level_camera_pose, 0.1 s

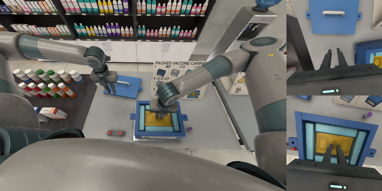R 97 568 201, 0 100 0, 100 0 -2, 18. L -204 517 351, 0 100 0, 100 0 -3, 23. Base. Camera 694, 0 85 53, 100 0 0
R524642300500600500600500498018 L449629338500600500600500497023 B500500500

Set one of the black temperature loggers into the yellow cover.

R535634305
